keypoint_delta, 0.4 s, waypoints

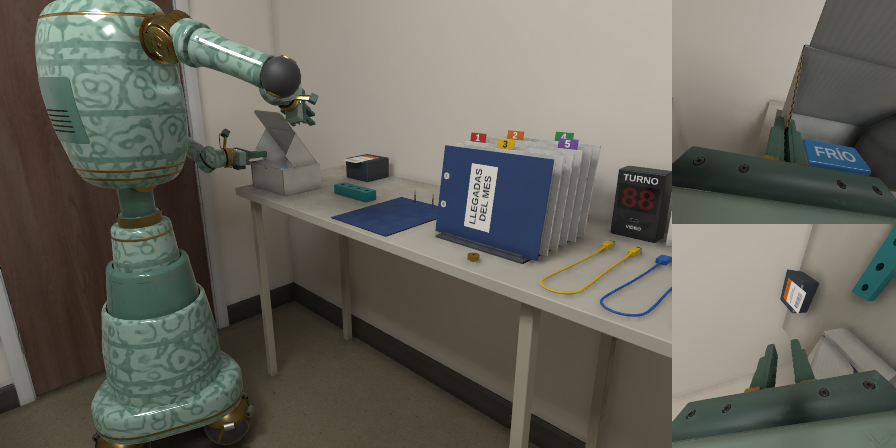R -89 185 1631, 42 50 75, 1 83 -56, 21. L -282 324 1806, 79 5 61, 61 2 -80, 3. Base. Camera 437, -1 32 95, 100 5 0

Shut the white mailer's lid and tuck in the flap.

R476439585497504518406577456 L500500500503501498497501505 B500500500
